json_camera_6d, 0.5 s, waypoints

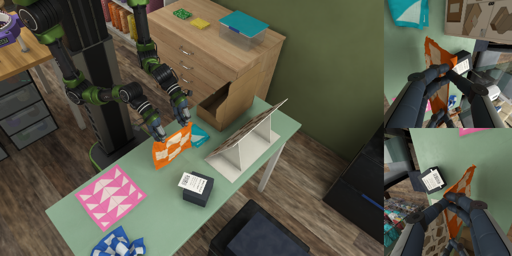R -130 48 1190, 32 78 54, -64 -24 73, 0, tips 0 -5 146, 12 4 147, -12 5 148. L -33 -25 1252, 22 85 48, 64 24 -73, 0, tips 0 5 146, 12 -6 148, -12 -2 146. Base. Camera 1204, 2 -64 -77
{"right": {"position": [-0.130, 0.048, 1.190], "rotation": [-0.697, 0.579, -0.423, -0.642, -0.241, 0.728], "gripper": 0.000, "thumb": [0.000, -0.005, 0.146], "index": [0.012, 0.004, 0.147], "middle": [-0.012, 0.005, 0.148]}, "left": {"position": [-0.033, -0.025, 1.252], "rotation": [0.732, -0.468, 0.495, 0.644, 0.239, -0.727], "gripper": 0.000, "thumb": [0.000, 0.005, 0.146], "index": [0.012, -0.006, 0.148], "middle": [-0.012, -0.002, 0.146]}, "base": [0.000, 0.000, 0.000]}

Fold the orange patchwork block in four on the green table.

{"right": {"position": [-0.159, 0.053, 1.238], "rotation": [-0.696, 0.578, -0.426, -0.631, -0.208, 0.747], "gripper": 0.000, "thumb": [0.000, 0.010, 0.138], "index": [0.012, -0.008, 0.141], "middle": [-0.012, -0.008, 0.141]}, "left": {"position": [-0.060, -0.019, 1.302], "rotation": [0.733, -0.467, 0.494, 0.634, 0.208, -0.745], "gripper": 0.000, "thumb": [0.000, -0.011, 0.138], "index": [0.012, 0.008, 0.141], "middle": [-0.012, 0.008, 0.142]}, "base": [0.000, 0.000, 0.000]}
